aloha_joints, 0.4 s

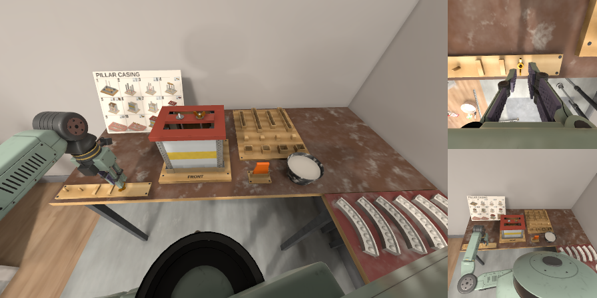R joints -88 99 84 108 79 92 -4, 621 258 58, 0 0 -100, -29 -96 0, 22. Torso joints 613. Base. Head -17 47. Camera 232 -24 530, 65 -20 -73, -30 -95 0
[-1.538, 1.734, 1.469, 1.887, 1.381, 1.614, -0.071, 0.18, 0.613, 0.000, 0.000, 0.000, -0.302, 0.819]

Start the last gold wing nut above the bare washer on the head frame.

[-1.531, 1.689, 1.537, 1.890, 1.449, 1.565, -0.049, 0.18, 0.613, 0.000, 0.000, 0.000, -0.302, 0.818]
